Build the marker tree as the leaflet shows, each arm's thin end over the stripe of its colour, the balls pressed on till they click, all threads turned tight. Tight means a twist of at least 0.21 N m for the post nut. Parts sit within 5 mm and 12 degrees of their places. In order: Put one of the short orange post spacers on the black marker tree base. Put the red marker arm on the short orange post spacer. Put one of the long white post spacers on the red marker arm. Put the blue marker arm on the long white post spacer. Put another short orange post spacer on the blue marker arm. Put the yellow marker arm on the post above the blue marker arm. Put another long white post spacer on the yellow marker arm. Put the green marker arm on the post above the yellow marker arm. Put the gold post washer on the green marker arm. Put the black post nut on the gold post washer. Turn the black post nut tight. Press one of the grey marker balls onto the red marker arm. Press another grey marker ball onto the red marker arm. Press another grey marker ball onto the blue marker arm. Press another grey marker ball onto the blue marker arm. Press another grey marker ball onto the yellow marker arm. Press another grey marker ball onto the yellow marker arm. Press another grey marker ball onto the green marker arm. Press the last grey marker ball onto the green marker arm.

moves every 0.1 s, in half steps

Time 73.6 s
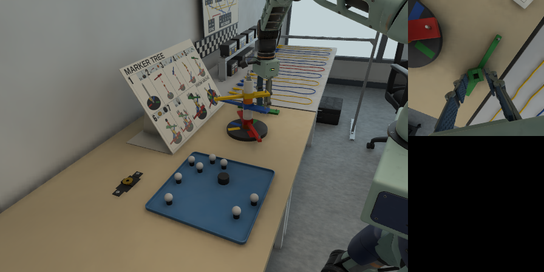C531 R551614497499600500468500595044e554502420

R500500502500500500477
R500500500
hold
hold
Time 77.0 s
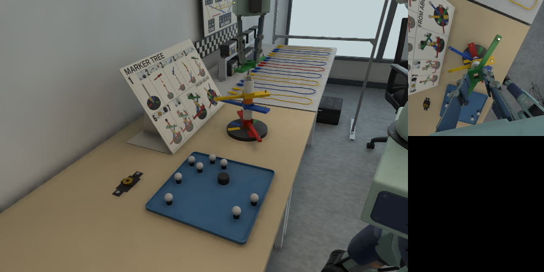C531 R531557459500600500599500514031e535463375

R498508500
R498518500502500500500
R498526500
R500528498
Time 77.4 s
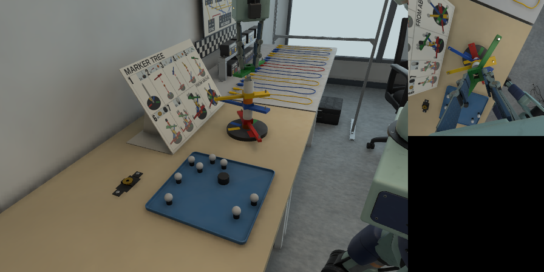C531 R530561459500600500599500514031e534464375

R502530500
R500528500
R500524500
R500518500500500500513
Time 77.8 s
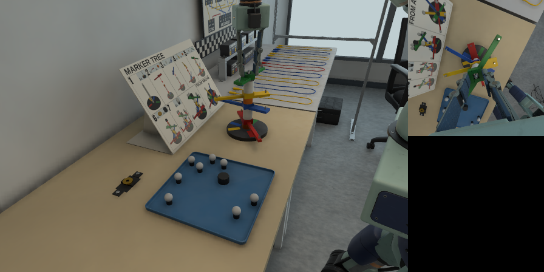C531 R530567459500600500599500514031e533466376

R500510500
R500504500
hold
hold
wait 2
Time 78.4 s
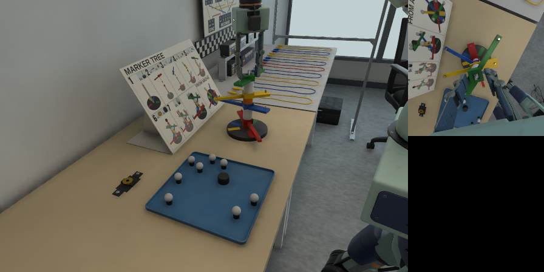C531 R530568459500600500599500514045e533466376

R500488500
R498476498
R491464492500498500500
R482462487500494500500
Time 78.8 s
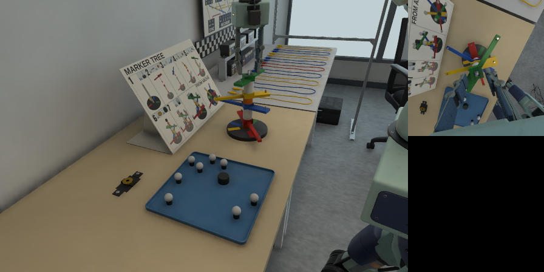C531 R530563458500600500599500514045e534464375

R466468474500490498500e495488469
R446480460500484498500e489492459
R424496444500478500500e486494455
R412510434500474500495
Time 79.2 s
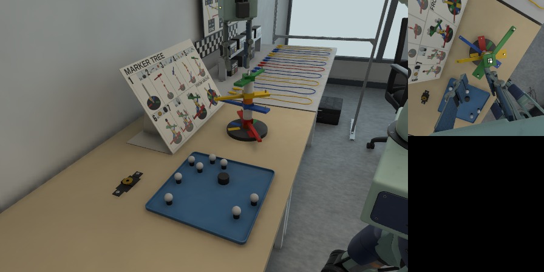C531 R518558449500600501597500526045e532462366

R405526431500472500500
R401536428498470500500
R403544430498470500500
R404546433500470500500e467524466
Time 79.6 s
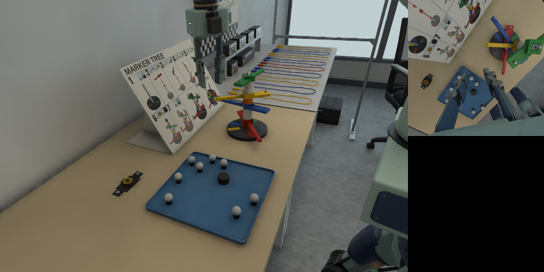C531 R500564436501600501590499544040e527464358

R404550433500470502500e465530468
R404554433500472502500
R408556435500472502500
R408556435500472502500
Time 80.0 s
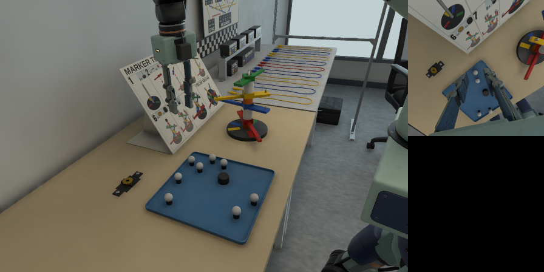C531 R477577419501600501576499565040e520471351

R408556435498474500500
R408558435498474500500e464556484
R411562438500472502500e464558484
R413566438499472504500e466562486
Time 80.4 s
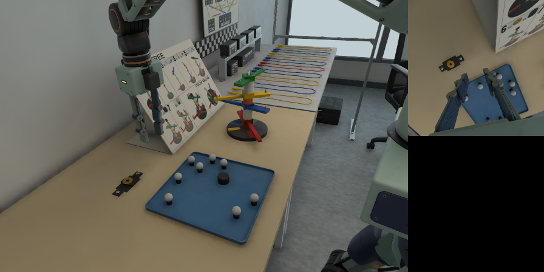C531 R459589406502600500563499578040e512483348

R420566445500476502500
R429564451500480502500
R449560467500484502500
R471554481500490502500
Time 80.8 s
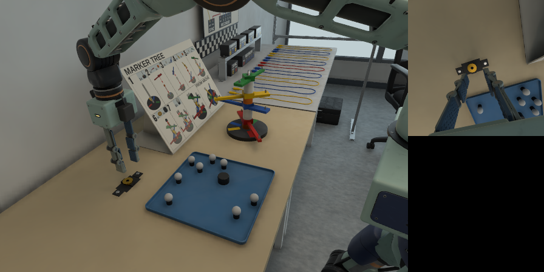C531 R442604394502600500548500588040e506498347

R487540494
R496524499
R500510502
R502504502500500502500
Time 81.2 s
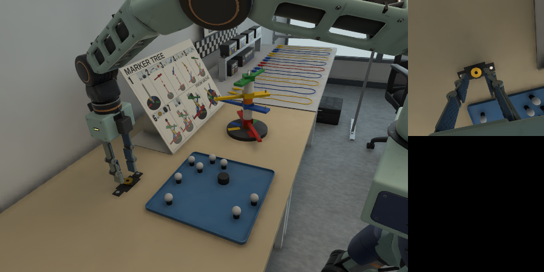C531 R440611393501600500546500589040e504502348

hold
hold
R498510500
R498520500
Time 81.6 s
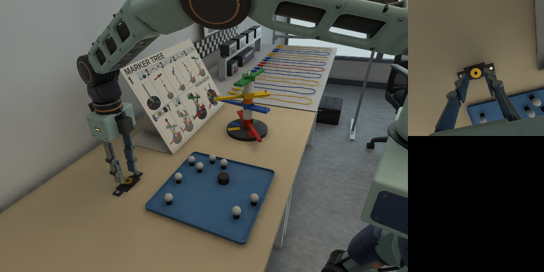C531 R440611393500600499546500589040e504502348

R500524500
R500518500
R500510500
R500504500
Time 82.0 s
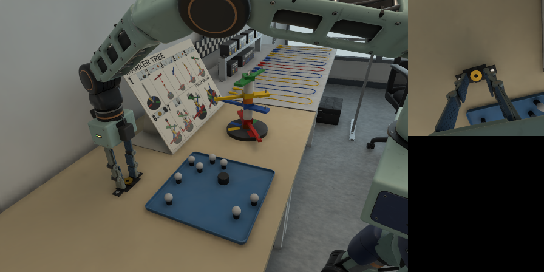C531 R440615393500600499546500589040e504505349

hold
R500500500500500500476
hold
R500502500
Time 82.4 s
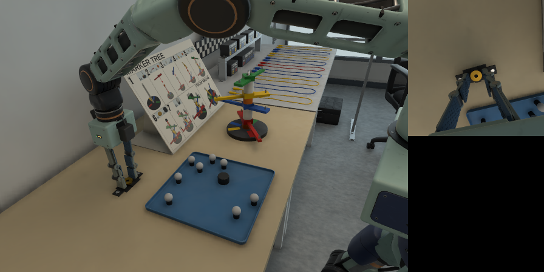C531 R440616393500600499546500589033e504505349

hold
hold
hold
hold
hold
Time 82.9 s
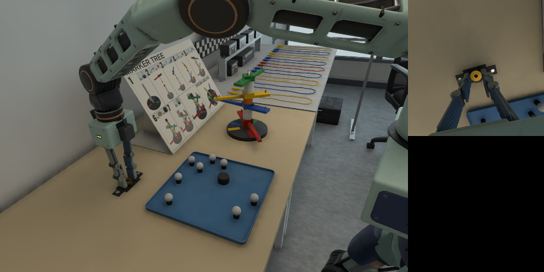C531 R440616393500600499546500589027e504505349

R500490500
R502476502
R514454511500498500500
R531438522500494500500
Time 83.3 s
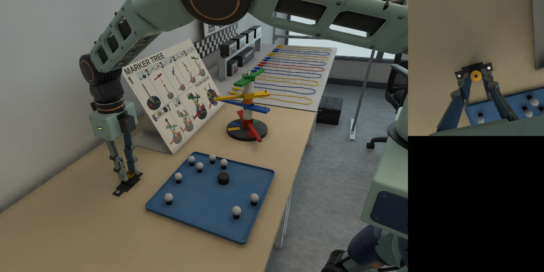C531 R442609395500600500545500589027e505500349

R552428538500488500500e524430500
R572430553500484498500e529430507
R583434561500484498500e535426518
R588434564498482498500e538430525
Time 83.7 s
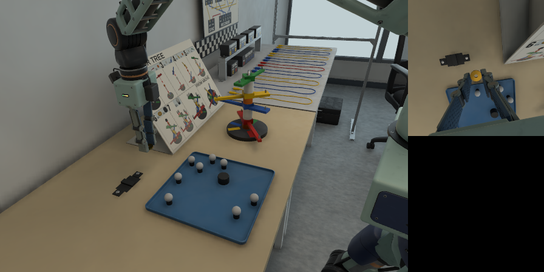C531 R458594406499600500534500594027e511484350

R590436564498482498500
R592440565500482498500
R592442565500482498500
R592442567500480498500
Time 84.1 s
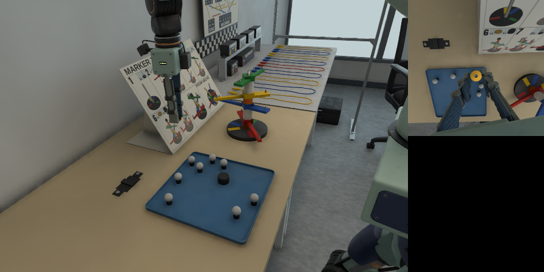C531 R475582418499600500523500597027e522470357

R590442566500480498500e544460530
R592444567500482498500e544464528
R592444565500482498500e545466530
R592446567500482498500e545470532
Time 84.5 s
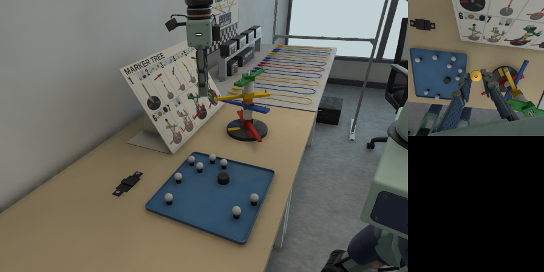C531 R497568435499600500506500600027e532461363

R594446567500482498500e545474534
R592448565498480500500e543478534
R590452564500480500500
R586460564500482498500
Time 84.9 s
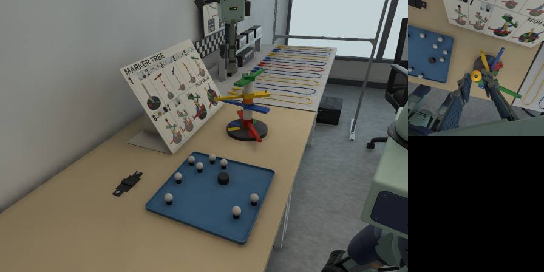C531 R517557449499600499491500600027e542455371

R574470553500486498500
R561484545500488498500
R543504532500490500500
R527522521500494500500
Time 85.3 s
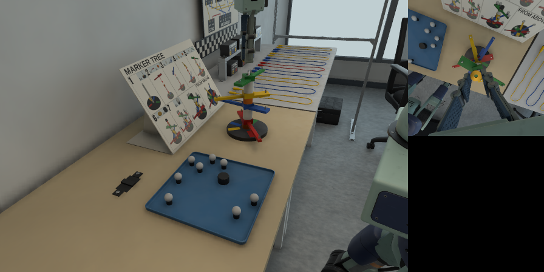C531 R529555458500600499483501599027e547455378

R513528508
R504522501
R500510500
hold
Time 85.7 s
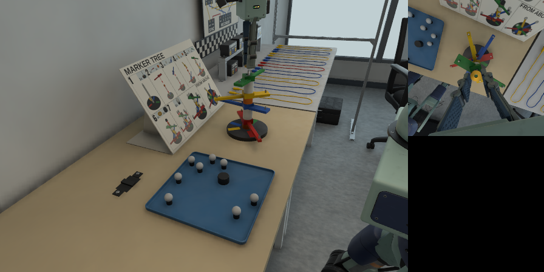C531 R530559459500600499482501598027e547456379

R500500500
hold
R500500500
hold
R500504500
R500508500502500500500
R500510502
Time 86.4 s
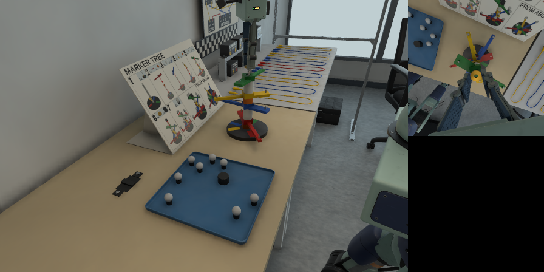C531 R530560459500600499483501598027e547456379

R500510500
R502512500
R500512500
R500510500
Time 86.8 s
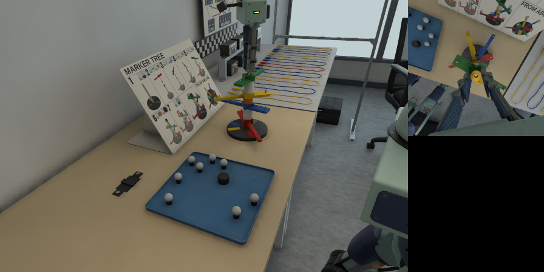C531 R530563459500600500483500598027e546457380

R500510500e490508500
R500512500e490508500
R500512500
R500510500
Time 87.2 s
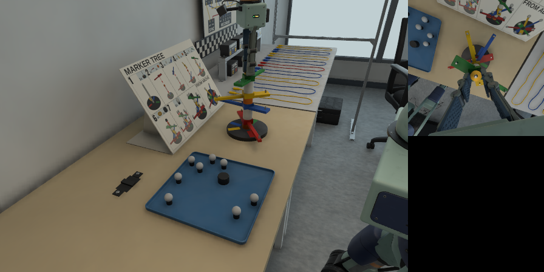C531 R530565459500600500483500598027e545458380

R500508500
R500508500
R500510500
R500500500
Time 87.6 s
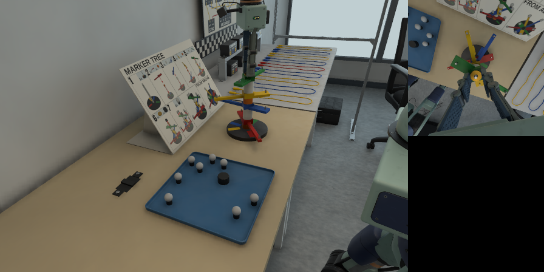C531 R530566459499600500483500598027e545459381

hold
hold
hold
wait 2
R500500500500500500513
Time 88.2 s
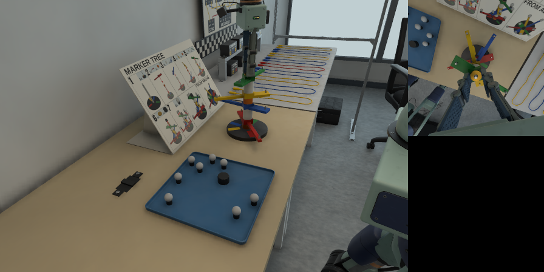C531 R530566459500600500483500598027e545458381

hold
hold
hold
hold
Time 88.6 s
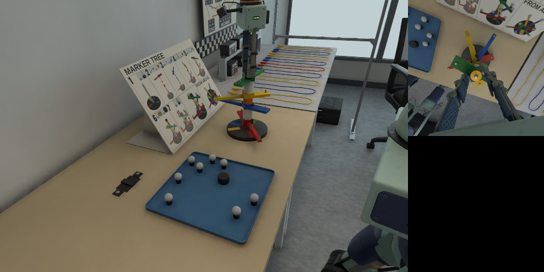C531 R530566459500600500482500598040e545458381

R500494500
R500482498
R499472494
R496468489500504500500
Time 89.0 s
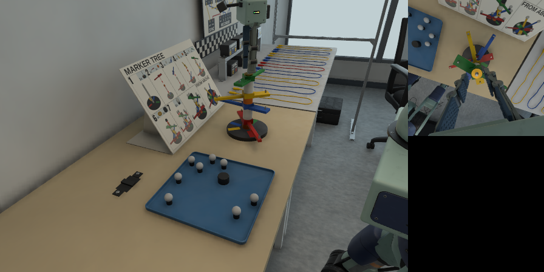C531 R530561458499600500483500599040e546457379

R490474474500508500500
R486482455500512500500
R479496431500518500500
R469510409500526500503
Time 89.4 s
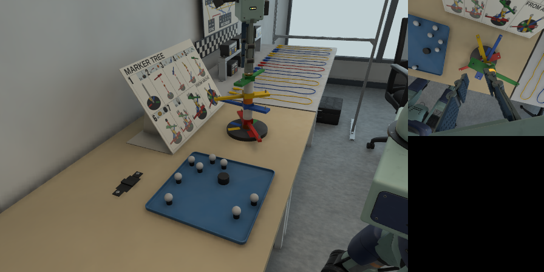C531 R527559446499600501495499600040e548452371

R465526398500530498500e493480434
R463540398498532498500e488488439
R463552400498532500500e485496447
R464562402498534502500
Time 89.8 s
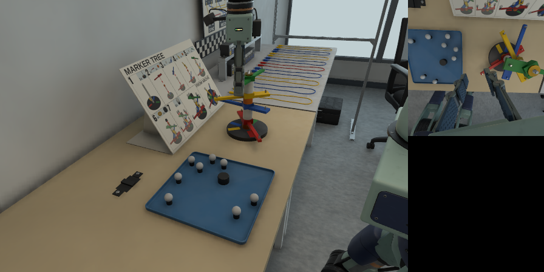C531 R519568424500600501519499598043e546449357

R464570404498534500500
R463574408500532500500
R464578413500530500500
R468582413498530502500e455530468
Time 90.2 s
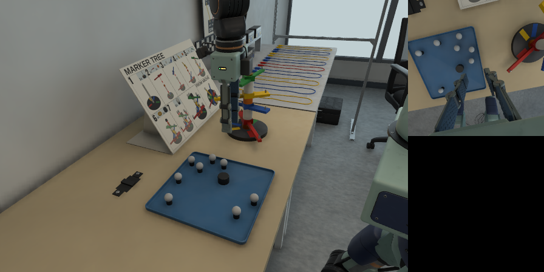C531 R511585404501600501542499591043e539452349

R471582424498528502500e454534474
R475580435500524500500
R482570454500516500500
R490560474500508502500
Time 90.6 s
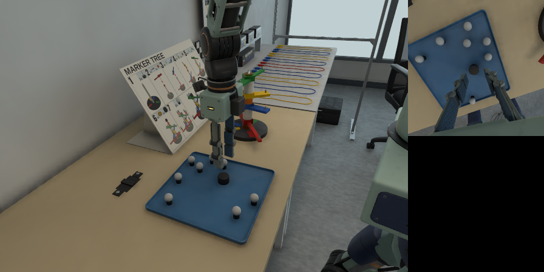C531 R506602391501600500556499583043e529460344

R496544489
R498528498498502502500
R498512500
hold
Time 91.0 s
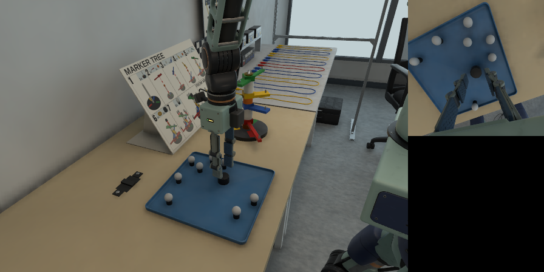C531 R506607390500600500557500582043e526463347

R500500500
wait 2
R500506500
R500514500
R500524500
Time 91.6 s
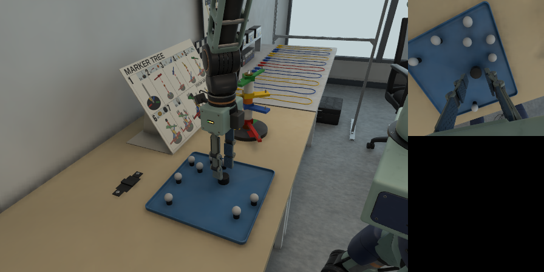C531 R506609390500600499557500582043e525464348

R500530500
R500528500
R500518500502500500476
R500508500
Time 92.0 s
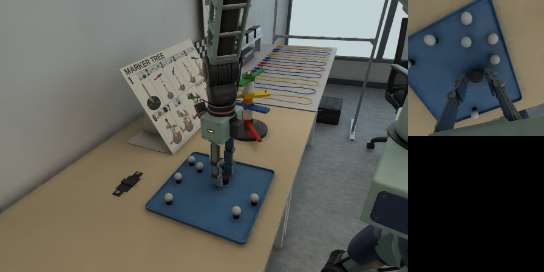C531 R506614390500600500557500582041e523468351

R500504500
hold
hold
R500492502
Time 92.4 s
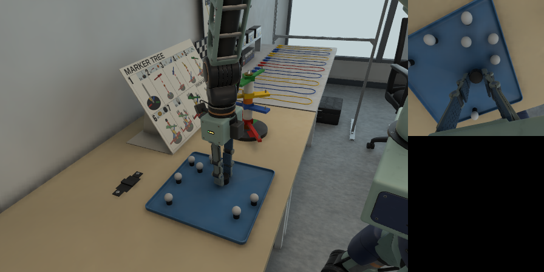C531 R506615390500600500557500582031e522468351

R502478502e508488487
R506454511498494500500e519474483
R508434522500484500500
R517420544500474500500
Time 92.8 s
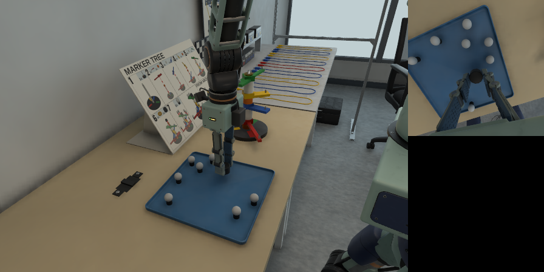C531 R507605393500600500552500585030e527462349

R524412563500464500500
R527410578498456498500
R530414582500452498500
R530416584500452498500e544472526
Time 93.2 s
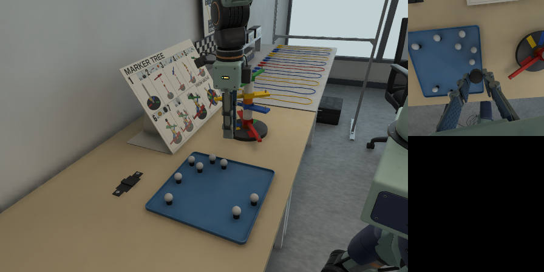C531 R512586408500600500523501597030e539453354

R533416589500450498500e540478527
R533420589500450498500e537484533
R533422591500450500500e534488536
R533428591500450500500e526494539
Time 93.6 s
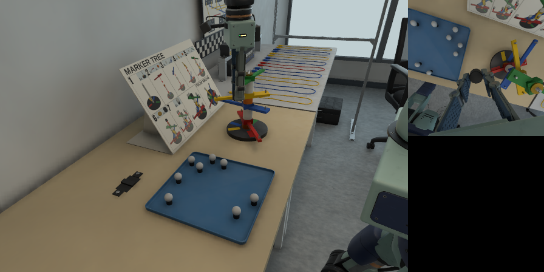C531 R520568428500600499486501599030e547449361

R533432593502450500500e521500544
R533440593500452500500
R531450589500454498500
R527466578502460498500
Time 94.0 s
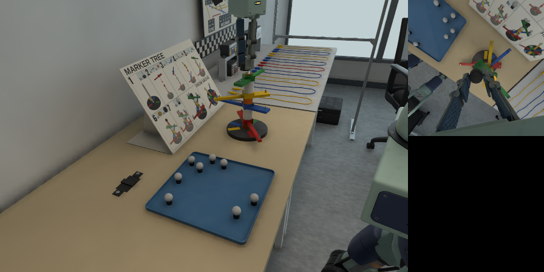C531 R527554448500600499451501587030e551450372

R522482561502470500500
R515506543502478502500
R509524528500486500500
R502528513
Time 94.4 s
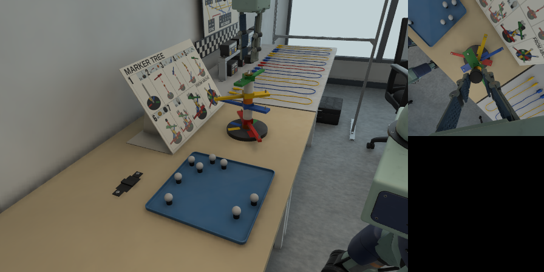C531 R530555458500600499436501577030e552454380

R500522502
R500512498502500500500
hold
hold
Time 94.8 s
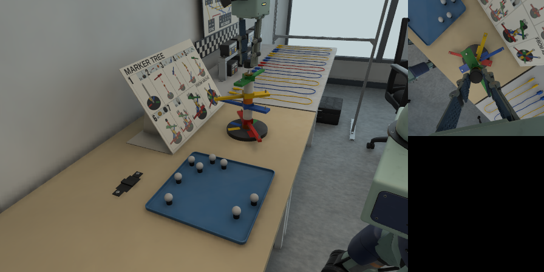C531 R530558459500600500435500576030e551454380

hold
hold
R502504500
R502510500
R502512500
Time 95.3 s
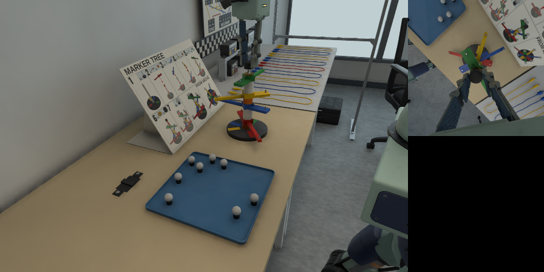C531 R530559459500600500435500576030e551455381

R500512500
R500510500500500502500
R500510500
R500510500
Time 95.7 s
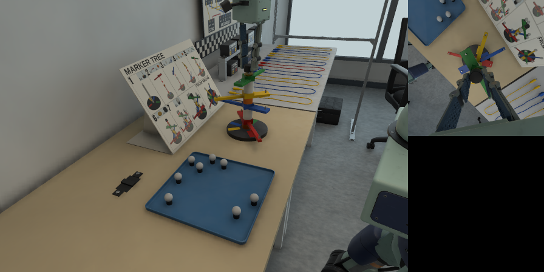C531 R531562459499600500435500576030e551455381

R500510500
R500508500
R500510500e490508500
R500500500e500500500
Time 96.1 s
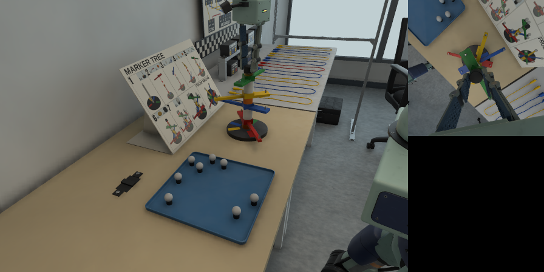C531 R530562459499600500435500576030e550456381

hold
hold
hold
hold
hold
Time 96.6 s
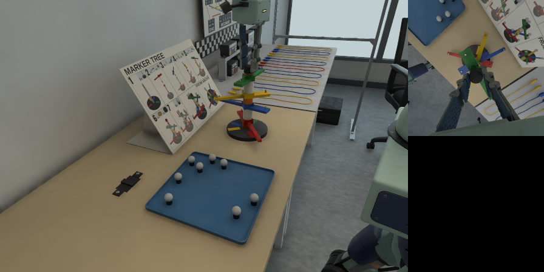C531 R530562459499600500435500576030e551455382

R500500500500518500500
R500500500500538500500
R500500500500568500500
R500500500500594500500
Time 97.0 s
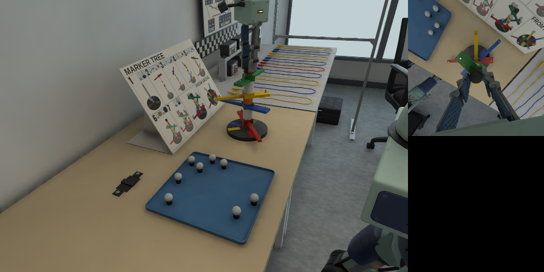C531 R530562459499600500469500595030e549456381

R500500500498606500500e467516490
R500500500498608500500
R500500500500610498500
R500500500498608498500
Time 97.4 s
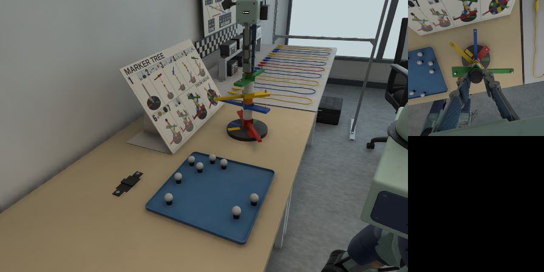C531 R530562459500600500549500587030e542459378

R500500500498608500500e467520490
R500500500500608500500
R500500500500606500500
R500500500500606500500e469524491
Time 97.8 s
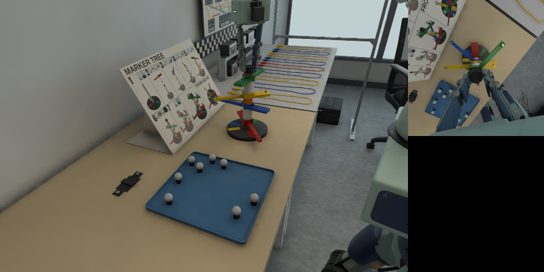C531 R530562459500600499597500524030e536463377

R500500500500608500500
R500500500500608500500
R500500500500610500500e469528491
R500500500500610500500
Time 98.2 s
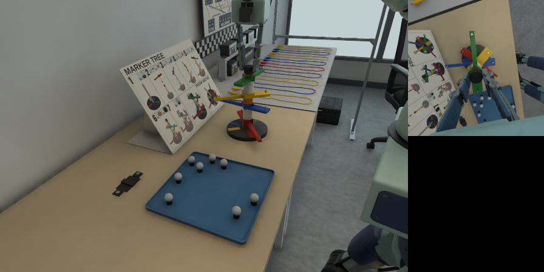C531 R531562459500600499583500445030e529469375

R500500500500608500500
R498500500500606500500e471532493
R498500500500608500500
R498500500500610500500
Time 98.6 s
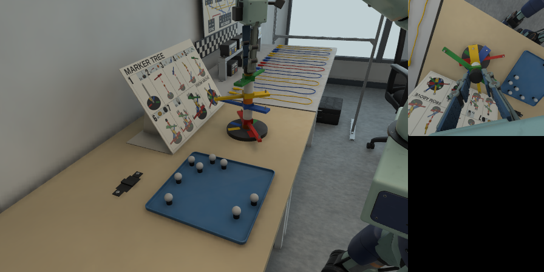C531 R531562459500600499516499401030e523476374

R498500500500606500500e477530494
R498500500500606500500
R498500500500610500500
R498500500500604500500e480532497
